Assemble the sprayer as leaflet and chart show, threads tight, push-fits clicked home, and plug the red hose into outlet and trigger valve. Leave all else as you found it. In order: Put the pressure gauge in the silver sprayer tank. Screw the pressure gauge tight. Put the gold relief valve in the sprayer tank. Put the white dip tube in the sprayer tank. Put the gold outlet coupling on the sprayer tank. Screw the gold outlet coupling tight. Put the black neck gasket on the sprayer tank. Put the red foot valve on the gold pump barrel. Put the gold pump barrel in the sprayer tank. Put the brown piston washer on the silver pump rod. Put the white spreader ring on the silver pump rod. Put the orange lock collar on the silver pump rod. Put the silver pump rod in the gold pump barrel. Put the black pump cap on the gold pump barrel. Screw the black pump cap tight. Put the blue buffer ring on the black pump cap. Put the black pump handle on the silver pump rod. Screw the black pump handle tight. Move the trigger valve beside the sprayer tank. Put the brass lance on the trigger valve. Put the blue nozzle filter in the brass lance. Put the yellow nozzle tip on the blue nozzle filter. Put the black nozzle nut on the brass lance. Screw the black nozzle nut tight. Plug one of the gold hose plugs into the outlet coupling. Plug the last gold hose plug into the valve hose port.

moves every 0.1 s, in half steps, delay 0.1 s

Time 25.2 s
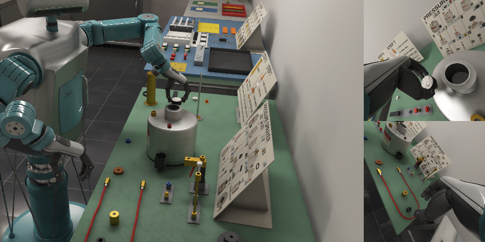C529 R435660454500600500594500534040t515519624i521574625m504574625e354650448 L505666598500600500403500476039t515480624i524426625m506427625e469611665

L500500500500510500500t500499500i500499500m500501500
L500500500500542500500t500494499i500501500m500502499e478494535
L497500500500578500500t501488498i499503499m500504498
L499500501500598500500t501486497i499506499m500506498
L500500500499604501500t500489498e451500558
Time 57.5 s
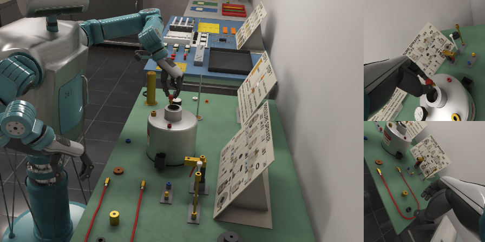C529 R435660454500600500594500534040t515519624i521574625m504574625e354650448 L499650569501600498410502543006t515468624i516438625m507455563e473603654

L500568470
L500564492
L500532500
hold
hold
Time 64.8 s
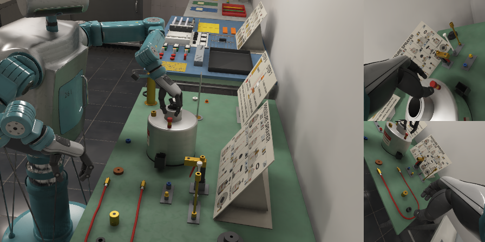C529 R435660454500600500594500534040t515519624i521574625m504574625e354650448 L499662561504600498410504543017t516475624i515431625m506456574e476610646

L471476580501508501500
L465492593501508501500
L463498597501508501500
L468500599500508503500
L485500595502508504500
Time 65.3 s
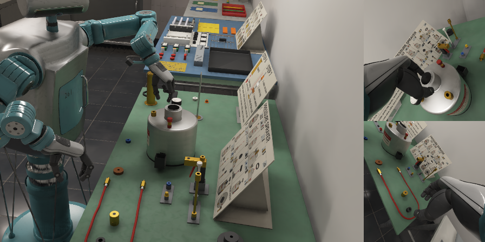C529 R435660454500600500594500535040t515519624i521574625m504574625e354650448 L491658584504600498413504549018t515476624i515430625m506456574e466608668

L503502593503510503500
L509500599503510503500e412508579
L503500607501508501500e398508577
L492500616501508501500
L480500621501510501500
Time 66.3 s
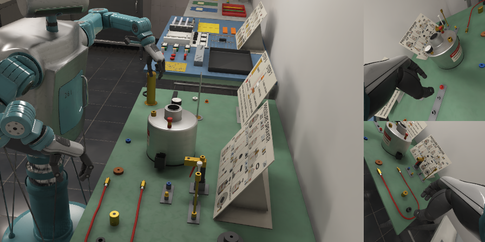C529 R435660454500600500594500535040t515519624i521574625m504574625e354650448 L479659641501600499422501563018t515476624i515430625m506456574e408616702

L478560529501502501500e462510497
L486578509e484502499
L490584496
L486586489
L480586486
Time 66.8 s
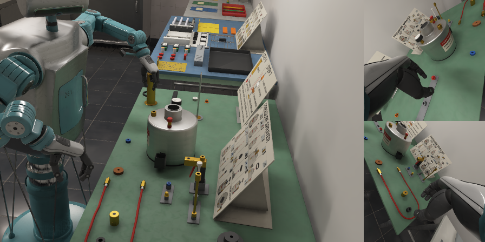C529 R435660454500600500594500535040t515519624i521574625m504574625e354650448 L473677646500600500423500564018t515476624i515430625m506456574e397618702

L475586482e516504501
L472580480e518512501
L481550485e513506501
hold
hold
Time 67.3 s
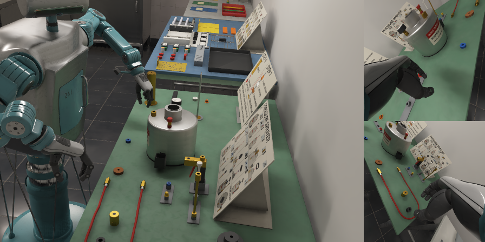C529 R435660454500600500594500535040t515519624i521574625m504574625e354650448 L468695642500600500423500564018t515476624i515430625m506456574e400619702

hold
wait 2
R500496500 L499496501e501492499
R500486500e504494501 L499488501e511470502
R497474500e504484501 L500474500e517450502
R497462500e503472500 L500462500e517440502
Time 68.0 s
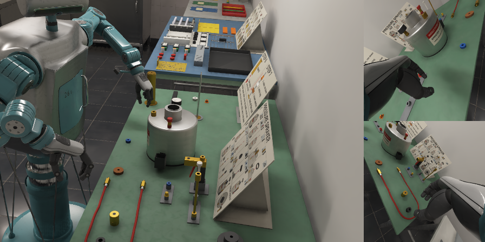C529 R435659454500600500594500535040t515519624i521574625m504574625e354649448 L468694642500600500423500564018t515476624i515430625m506456574e401616702

R500452500e503462497 L500452500500500500500e511438502
R500444500e505454494 L500442500e507436501
R500446500e503454494 L500446500e504440501
R500454500e500456497 L500454500e504450501
R500458500e497458500 L500460500e504454501
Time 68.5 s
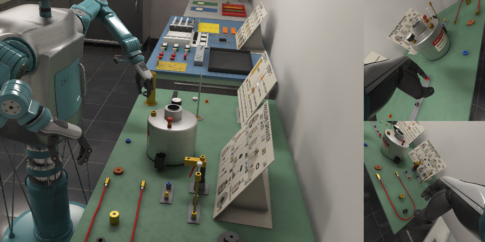C529 R435646454500600500594500534040t515519624i521574625m504574625e356639447 L468681642500600500423500564018t515476624i515430625m506456574e404600703

R500456500e497456500 L500456500e504452501
R500454500e499454499 L500454500e503450500
R501454499e499454499 L500454500e501452501
R503454500e499454499 L500456500e503454500
R501456501e499454499 L500456500e503454500
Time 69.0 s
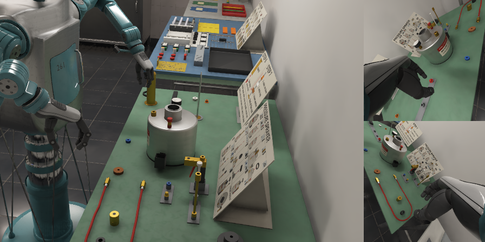C529 R435634454500600500594500534040t515519624i521574625m504574625e355626446 L468669642500600500423500564018t515476624i515430625m506456574e405587703

R500458500e497456500 L500456500e503454500
R500460500e499460501 L501460501e503456500
R500468500e497464503 L500468500e507460498
R501480499e499476504 L500480500e507472498
Le504486498
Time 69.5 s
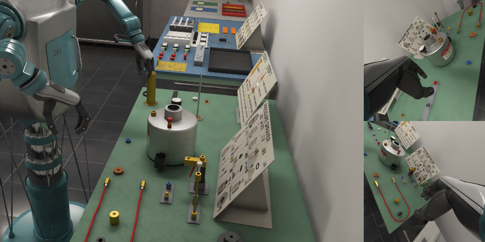C529 R435623454500600500594500534040t515519624i521574625m504574625e355615446 L468658642500600500423500564018t515476624i515430625m506456574e406575703

hold
hold
hold
hold
Ri500501500
Rt500496501i500506502m500495498
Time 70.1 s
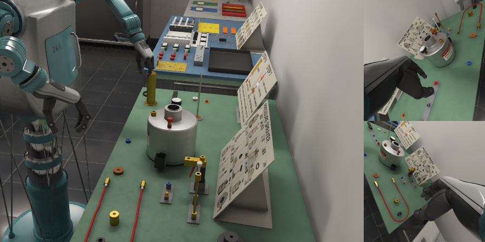C529 R435622454500600500594500534040t515519624i521574625m504574625e355614447 L468657642500600500423500564018t515476624i515430625m506456574e406573703

Rt500486502i498516502m500479485
Rt500476500i496525499m501473469
Rt500474498i495524497m502477456
Rt500481497m502489469
Ri498507498
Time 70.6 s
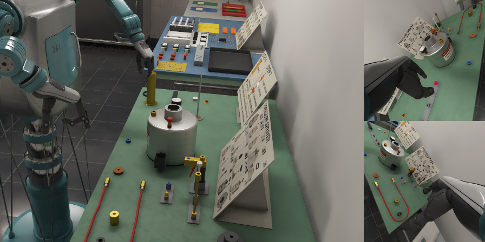C529 R435622454500600500594500534064t515494625i517602625m506545586e355614447 L468657642500600500423500564018t515476624i515430625m506456574e406573703

Rm500499494
Rm500500495
R509504505t500503501i499492502
R545518523t500508502i499489502
R579532539501502499500t500514501i500488501
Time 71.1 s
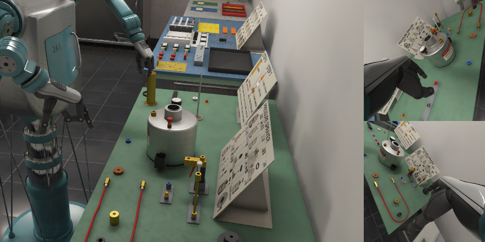C529 R437623455500600500594500534068t515489623i515601625m506543574e355614446 L468657642500600500423500564018t515476624i515430625m506456574e406573703

R595538545501504499500t500513501i500488500
R598538548500504497500t500510500i500490500e566470477
R596538547500504497500t500510500i500489500e579496492
R598540545501504496500t500510500i500489500e590528513
R599540546t500509500i500489500e594552531
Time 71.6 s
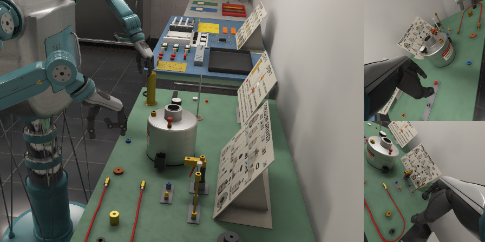C529 R461633467500600500595500532041t515507625i515583626m506543574e371607441 L468657642500600500423500564018t515476624i515430625m506456574e406573703

R598540548501502496500t500509500i500489500
R596538549t500509500i500494500
R598538551500504497500t500509500i500495500
R598540551498504496500t500502499i500494499
R598540548500504494500t501512497i502484496m500500498
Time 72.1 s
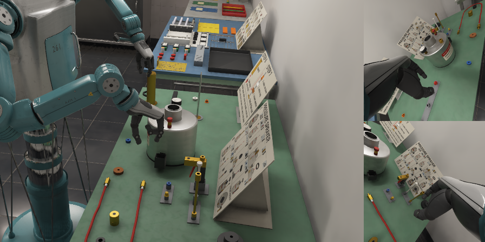C529 R487644480501600501596498529021t515521625i515571626m506543574e396618452 L468657642500600500423500564018t515476624i515430625m506456574e406573703

R598540548t500501500i500499500m500500501
R598538548500502497500t501509499i501494499m500500499
R596540549500504497500t500498501i499508502m500500501
R595542548
R585546544500502497500t499497501
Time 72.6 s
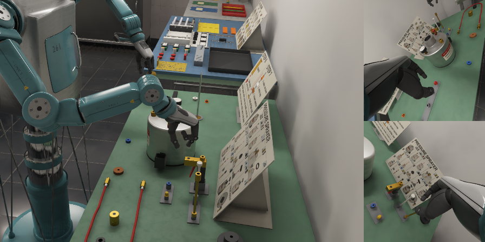C529 R513654493503600501596497527012t516527624i516565625m506543574e418621469 L468657642500600500423500564018t515476624i515430625m506456574e406573703

R570544536500502497500
R540528521
hold
R500502500
hold
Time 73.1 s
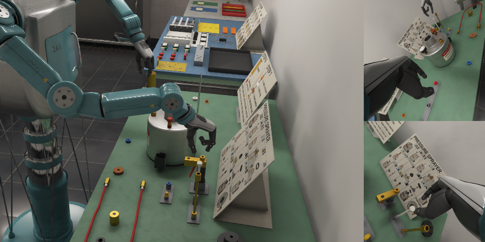C529 R525661499504600501597496526017t515525625i515569626m506543574e429617482 L468657642500600500423500564018t515476624i515430625m506456574e406573703

hold
hold
R500506500
R501528499
R500550500
R500554500
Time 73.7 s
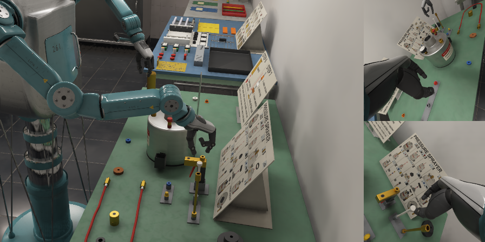C529 R525664499504600501597495526017t515525625i515569626m506543574e429618482 L468657642500600500423500564018t515476624i515430625m506456574e406573703

R500544500
R500526500
hold
hold
hold
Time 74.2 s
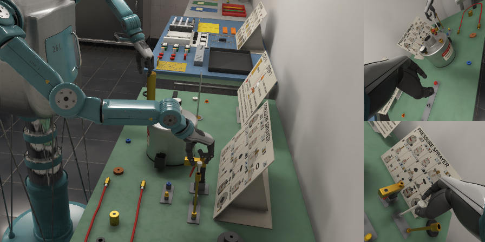C529 R525673499504600501597495526017t515525625i515569626m506543574e429620485 L468657642500600500423500564018t515476624i515430625m506456574e406573703

Rt500507500i500494500
hold
Rt500507500i500494500
Rt500506500i500494500
Rt500505500i500494500
Rt500502499i500497499
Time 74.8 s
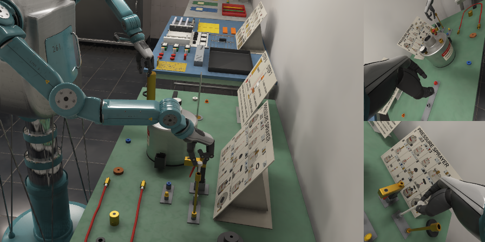C529 R525673499504600501597495526006t515532625i515562626m506543574e429620485 L468657642500600500423500564018t515476624i515430625m506456574e406573703

Rt501506498i501493498m500500498
Rt501509497i502492497m500500497
Ri501492497m500500497
Rt501510497i502491497m500500497
Rm500500497
Ri501491498m500500497
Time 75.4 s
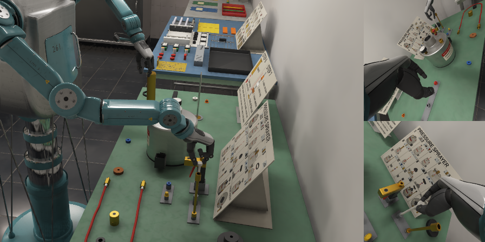C529 R525673499504600501597496526004t515533624i516561625m506544571e429620485 L468657642500600500423500564018t515476624i515430625m506456574e406573703

hold
R500490500m500500497
R500472500
R500458500
R500454500m500500497
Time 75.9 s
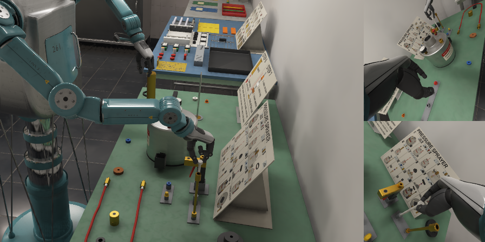C529 R525671499504600501597495526004t515533624i515561626m507544567e429619484 L468657642500600500423500564018t515476624i515430625m506456574e406573703

R501454499
R500454500
R500466500m500501498
R500484500
hold
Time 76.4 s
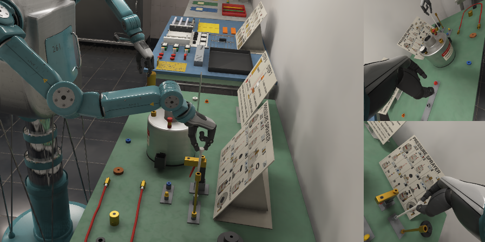C529 R525659499504600501597495526004t515533624i515561626m507544563e429617482 L468657642500600500423500564018t515476624i515430625m506456574e406573703

hold
hold
R500454500 L505492530
R500408500 L512486563501500501500
R500388500 L516496589
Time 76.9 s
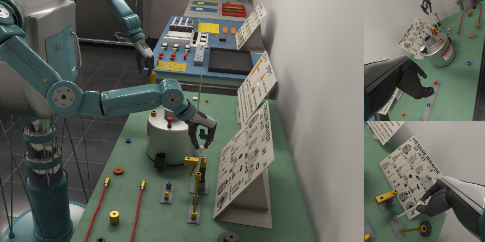C529 R525656499504600501597496526005t515533624i515561626m507545562e429616481 L468657644500600500423500564018t515476624i515430625m506456574e405572703

R499390501 L517510593
R500390500 L515508563
R500392503 L505502524
R495404511500498500500 L500500503
R485420527500494500500 L500500500500500500500
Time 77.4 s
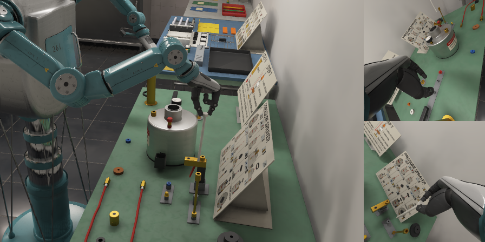C529 R525626499505600501597495525005t515533624i515561626m507545562e435605478 L471657661500600500423500564018t515476624i515430625m506456574e402567703

R473450555500490500500
R463476578500484500500
R455494592500480500500
R453498596500480500500t500508498i502490497
R452502598501480501500e501518520
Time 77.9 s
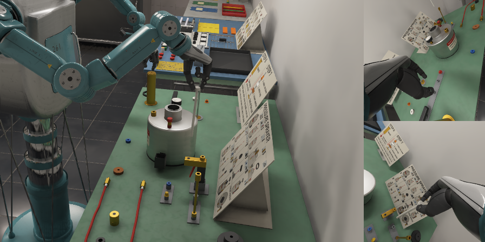C529 R517614515505600502593495536005t515533624i515561626m507545562e436604480 L471657662500600500423500564018t515476624i515430625m506456574e402567703

R451502599501478501500
R449502598501478501500
R452500598503480500500e505506524
R452500598501480499500e509486508
R452500598500478500500e513480509
